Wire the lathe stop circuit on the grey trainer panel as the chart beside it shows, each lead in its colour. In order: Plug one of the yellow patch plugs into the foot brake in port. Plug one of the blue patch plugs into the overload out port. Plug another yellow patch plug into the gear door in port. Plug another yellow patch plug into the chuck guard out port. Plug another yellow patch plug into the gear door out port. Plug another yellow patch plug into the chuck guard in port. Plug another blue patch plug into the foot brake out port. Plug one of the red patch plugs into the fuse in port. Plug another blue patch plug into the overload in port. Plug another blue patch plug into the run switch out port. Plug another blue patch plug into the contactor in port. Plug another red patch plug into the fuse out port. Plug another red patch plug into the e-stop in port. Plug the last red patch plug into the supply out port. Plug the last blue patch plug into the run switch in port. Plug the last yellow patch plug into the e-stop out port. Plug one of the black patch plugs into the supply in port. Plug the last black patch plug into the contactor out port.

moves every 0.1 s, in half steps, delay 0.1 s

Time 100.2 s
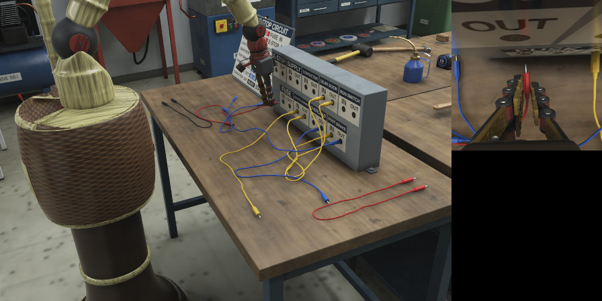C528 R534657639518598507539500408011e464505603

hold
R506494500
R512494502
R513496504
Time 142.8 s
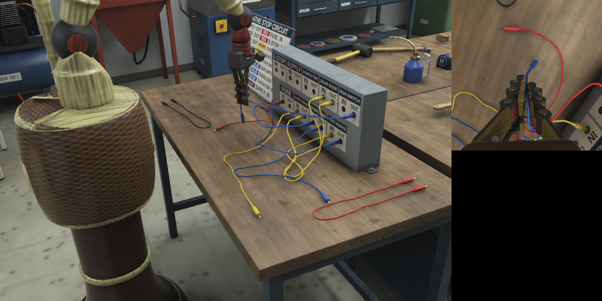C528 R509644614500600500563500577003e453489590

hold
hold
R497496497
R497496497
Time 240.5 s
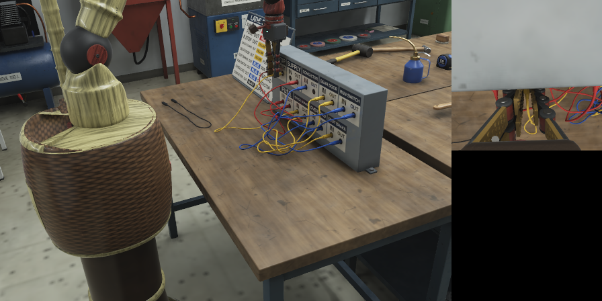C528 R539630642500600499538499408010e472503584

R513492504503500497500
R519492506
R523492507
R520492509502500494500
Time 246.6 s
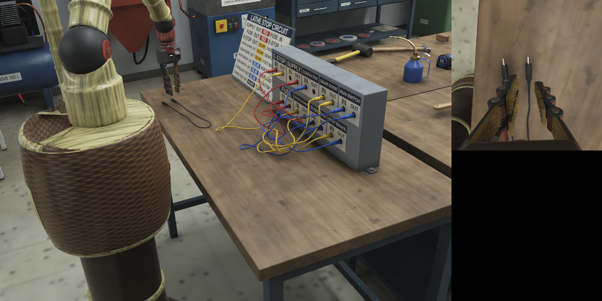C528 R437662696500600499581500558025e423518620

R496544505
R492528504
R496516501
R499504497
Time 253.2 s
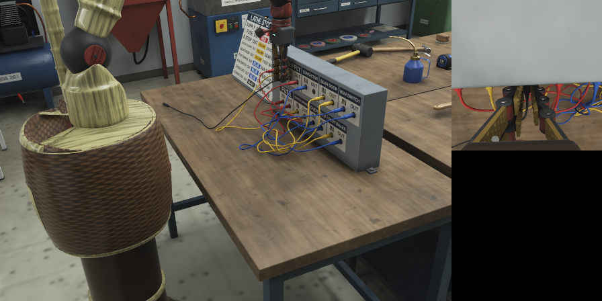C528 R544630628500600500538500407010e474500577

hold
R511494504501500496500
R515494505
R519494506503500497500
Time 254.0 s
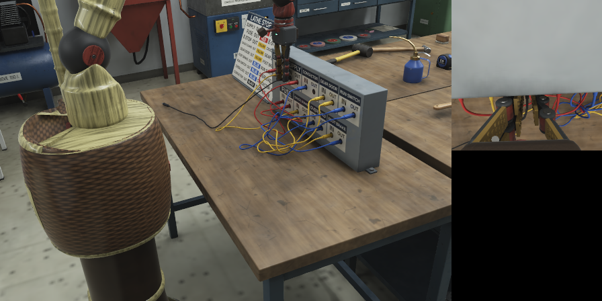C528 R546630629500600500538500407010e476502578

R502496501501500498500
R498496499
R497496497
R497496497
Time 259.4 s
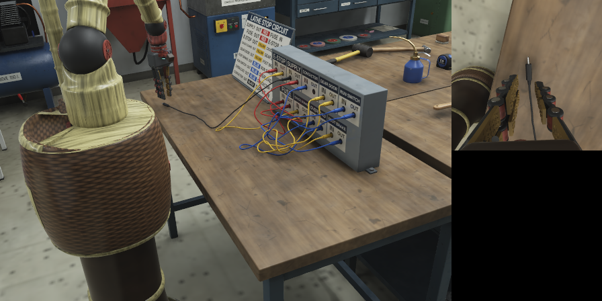C528 R429662686500600500574500567025e419513616

R496544505
R494528506
R496516501500500500500
R499504497
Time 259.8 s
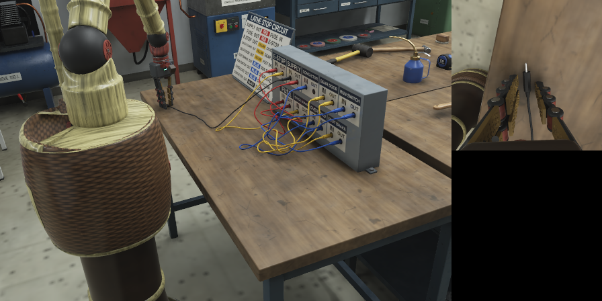C528 R429672688500600500575500567026e420521620

R499504497
hold
hold
R499502497500500500490
R499500497500500500490
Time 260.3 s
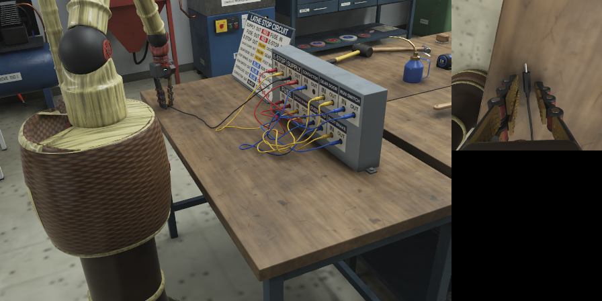C528 R429672688500600500575500567026e420521621

R499500497502500501490
hold
R499500496500500500490
R501498496500500500483
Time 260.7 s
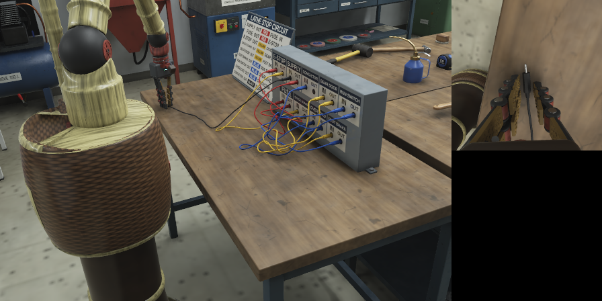C528 R429672688500600500575500566016e420521621

hold
R499498496
hold
hold
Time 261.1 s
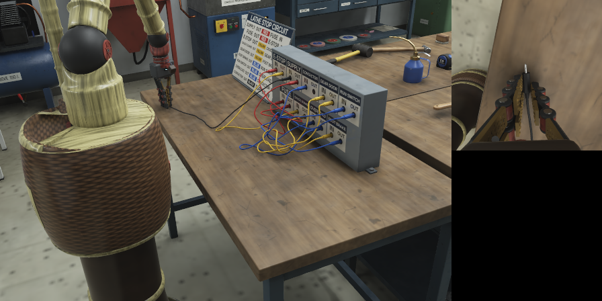C528 R429672688500600500575500566011e420521621

hold
hold
hold
hold
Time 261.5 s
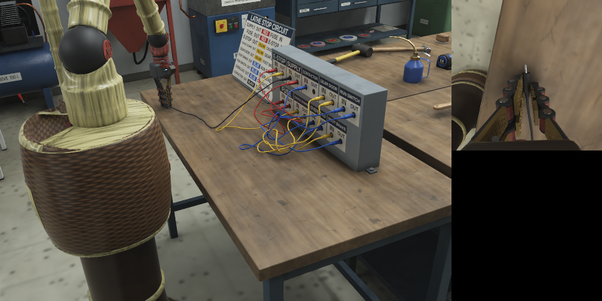C528 R429672688500600500575500566010e420521621

hold
R502472492500504500500
R504444487500508500500
R514412475500516500500
R526402458500526500500
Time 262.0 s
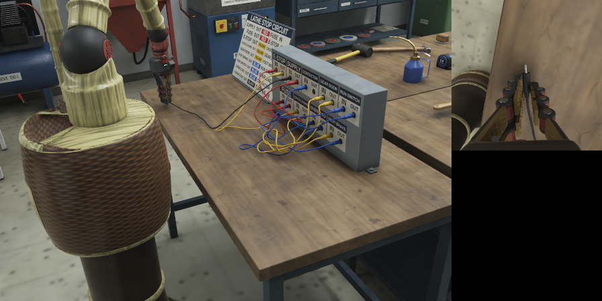C528 R430665686500600500578500563010e420517618

R547412439500536500500
R565434422498546499500
R573446414497550501500
R574450412497550501500
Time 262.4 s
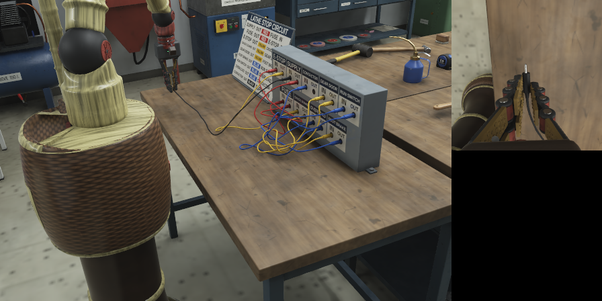C528 R441648672500600501593500538010e425501605

R574452412496550499500
R575452410496552499500
R575450410498552499500
R577452411498550499500
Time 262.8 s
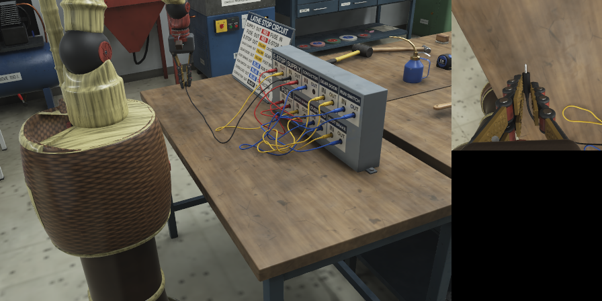C528 R457638653499600501600501500010e431490590

R579456410496550499500
R581460410496548499500
R584464413498546499500
R586468414498546499500
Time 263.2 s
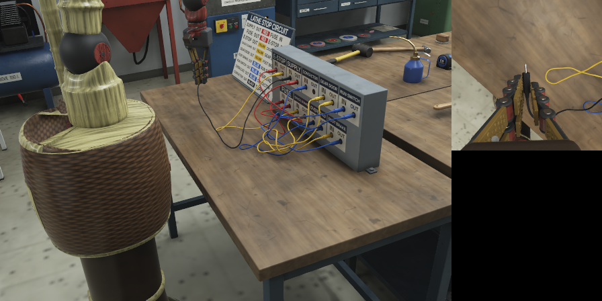C528 R475629634499600501593501464010e437482575

R588472415499546497500
R590476415497544497500
R594480416496542499500
R596482417498540499500
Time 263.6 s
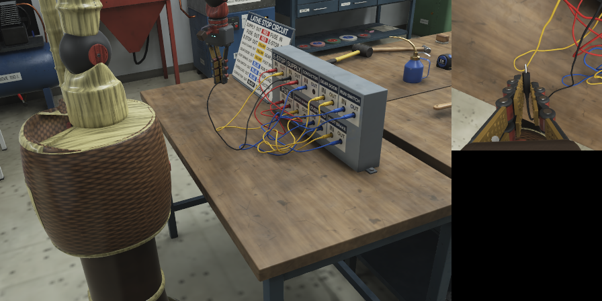C528 R494624616499600501576501435010e442479564

R596486417499538497500
R594486416499540497500
R595488419499538497500
R600490425497536497500
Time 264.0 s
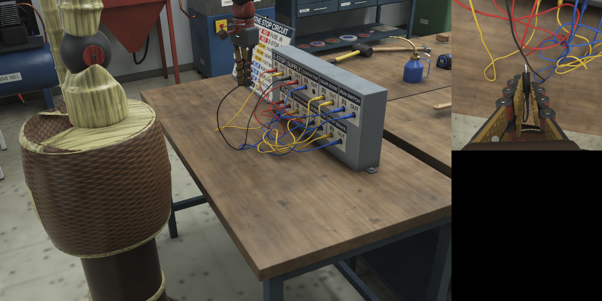C528 R514621598499600501554502416010e450479557

R608502444496528499500
R614514465498516499500
R616528484499508497500
R609534499
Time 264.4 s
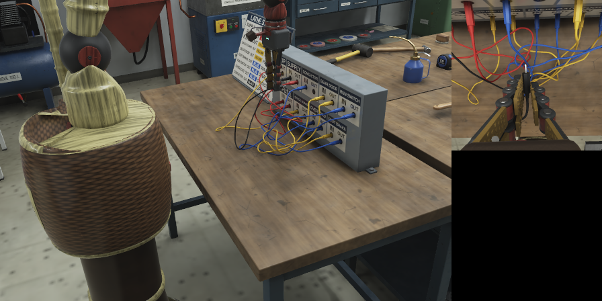C528 R538623588498600500539501408010e463484554

R583532510
R556526514
R527514508
hold
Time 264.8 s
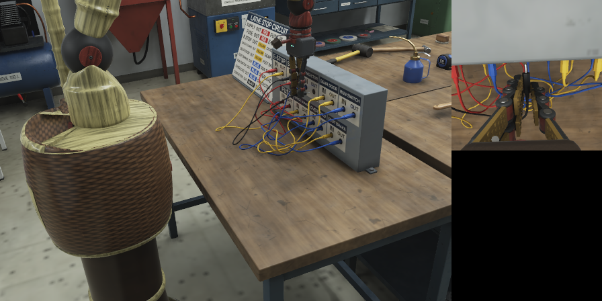C528 R554630590499600500538500407010e477495558

R501496498
hold
hold
hold
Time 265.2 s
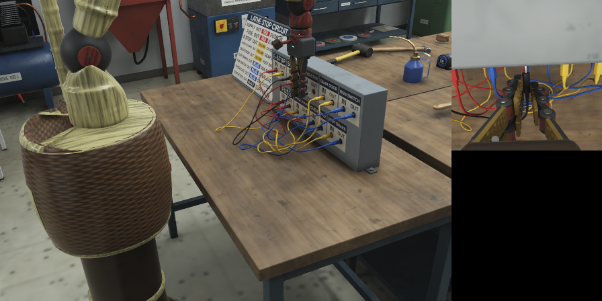C528 R555630590500600500538500408010e478495558

hold
R497496497
hold
R495494496
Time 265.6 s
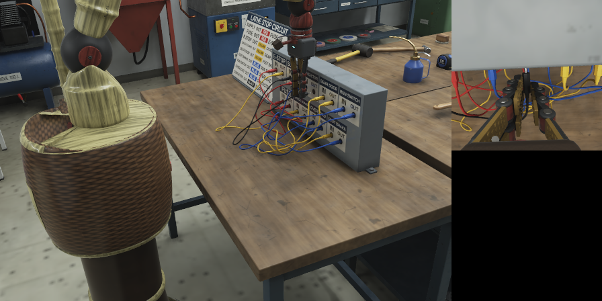C528 R555630590500600500538500408010e478495558

R497496497
hold
hold
hold
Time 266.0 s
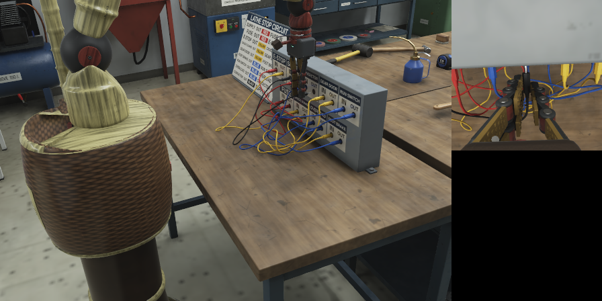C528 R555630590500600500538500408010e478495558

R503494499
R508492501
R510494501
R510496503
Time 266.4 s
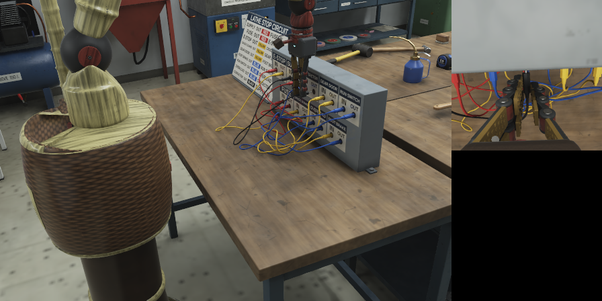C528 R556630590500600500538500408010e478496558

R510496503
R510496503
R508498501
R508496501
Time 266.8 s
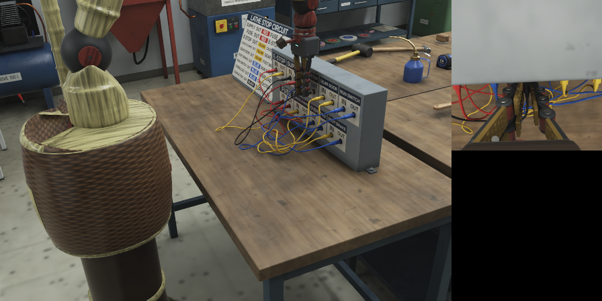C528 R558630591500600500538500408010e480497559

R506496500
hold
R504496499
hold
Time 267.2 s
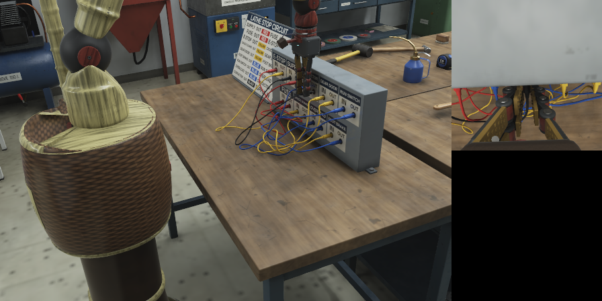C528 R558630592499600500538500408010e480498559

R504496499
R506494500501500498500
R513494504501500496500
R519494506
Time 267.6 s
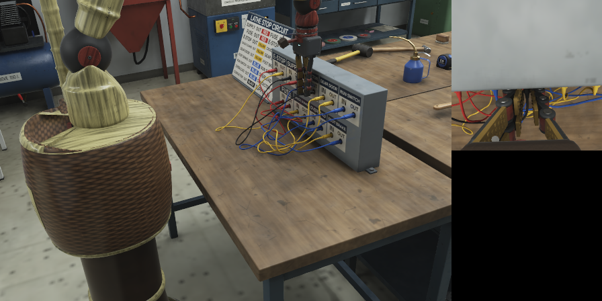C528 R559630592500600500538500408010e481498559

R523494507
R521494507504500495500
hold
R508494501501500496500
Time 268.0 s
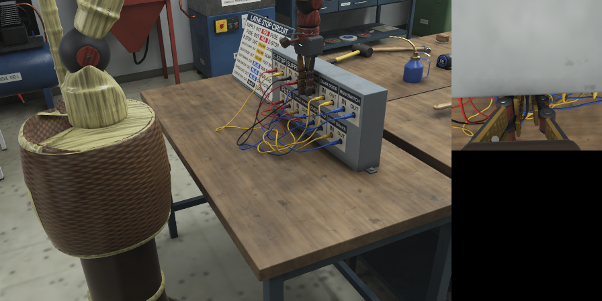C528 R561630592500600500538500408010e482500560

R503494499501500498500
R499496497
R495496496
R495496496500500500500
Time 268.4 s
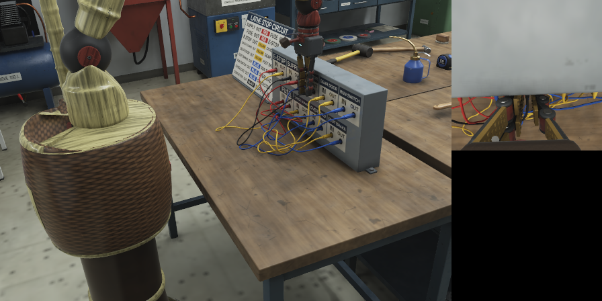C528 R561630592500600500538500408010e482499560

hold
hold
hold
hold
R499496497500500500515
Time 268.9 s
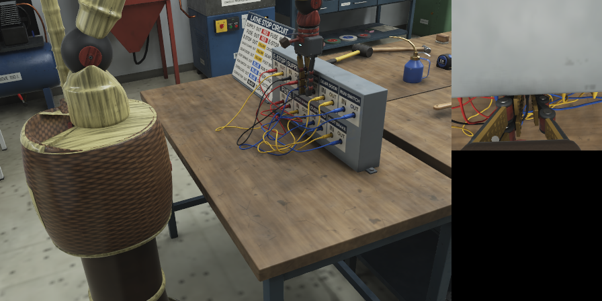C528 R561630592500600500538500408010e481498559

hold
hold
hold
hold
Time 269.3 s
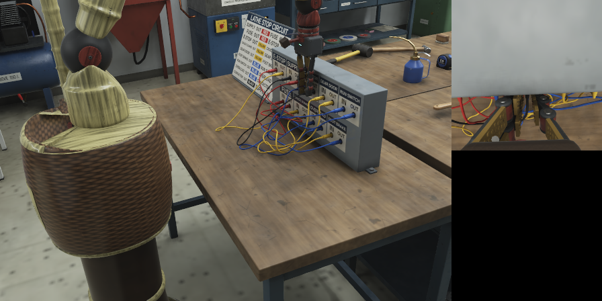C528 R561630592500600500538500408014e481498560

hold
hold
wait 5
R501498496
hold
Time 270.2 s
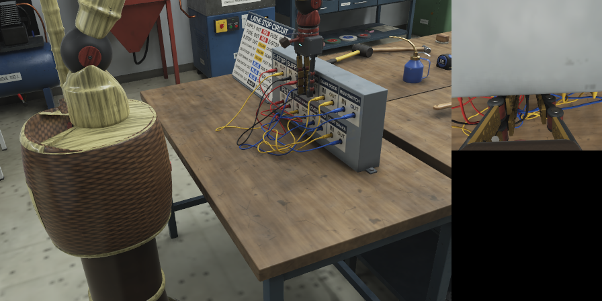C528 R561630592500600500538500408025e481499560

hold
hold
R495474496502500501540
R489448494503500499540
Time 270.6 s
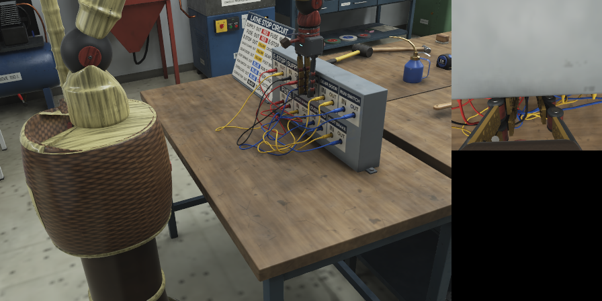C528 R561630592500600500538500408025e482499560

R479422493502500492540
R468406496504500487540
R462394501509500480540
R458394501512500476540
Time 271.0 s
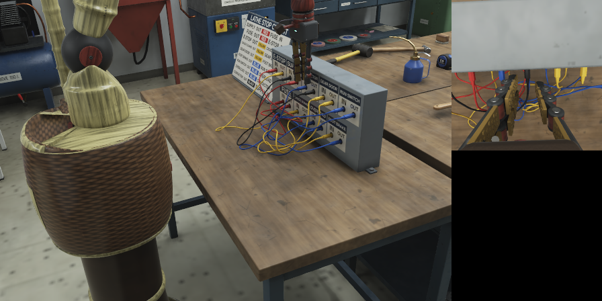C528 R557615592505600502538500408030e471488556

R458398501512500475540
R461406502512500476540
R470424501508500482540
R479446500506500487540
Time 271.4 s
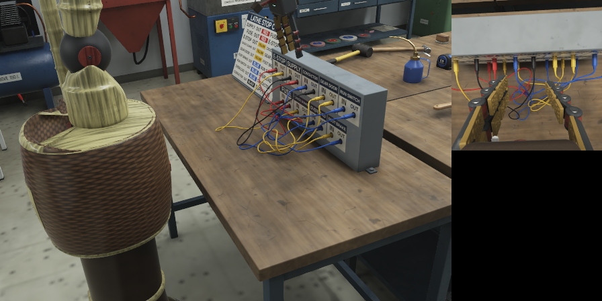C528 R548593593525596511538500408064e448474547

R490472499504500495540
R497490497501500498540
R499498497500500500540
R499496497500500500533
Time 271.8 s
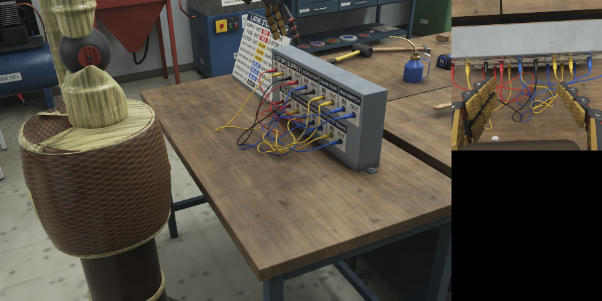C528 R545586593531594513538500408099e441470544

hold
hold
hold
hold
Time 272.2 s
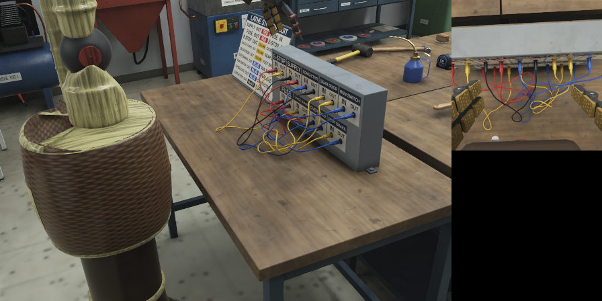C528 R545586593531594513538500408132e440470544

hold
hold
hold
hold
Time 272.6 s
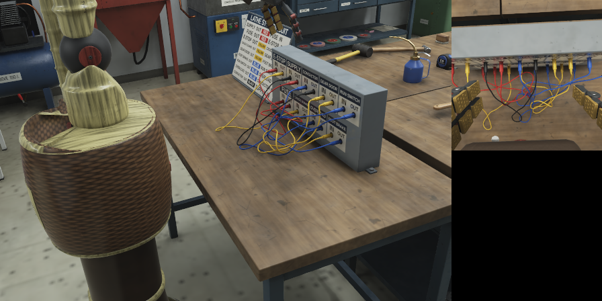C528 R545586593531594513538500408132e440470544

hold
hold
hold
hold
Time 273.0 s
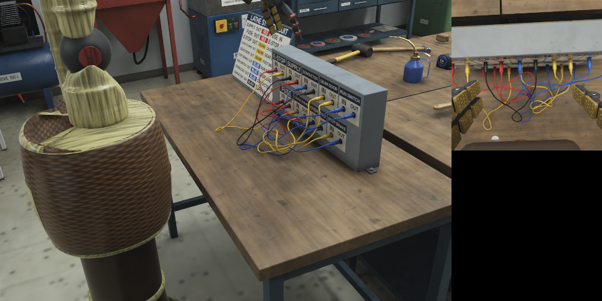C528 R545586593531594513538500408132e440470544

hold
hold
hold
hold
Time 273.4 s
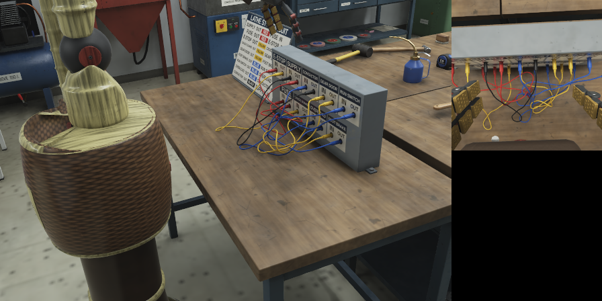C528 R545586593531594513538500408132e440470544

done
